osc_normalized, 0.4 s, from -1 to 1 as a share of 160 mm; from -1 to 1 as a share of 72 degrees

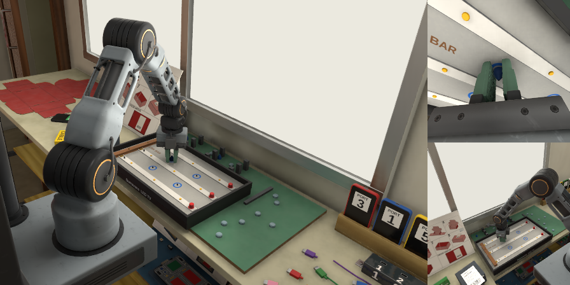R 460 202 51, 1 0 -100, 71 -70 0, 14. Base. Camera -227 -667 698, 63 62 -47, 72 -69 6

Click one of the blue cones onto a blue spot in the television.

[0.001, 0.002, 0.066, 0.000, 0.000, 0.000, 0.39, 0.000, 0.000, 0.000]
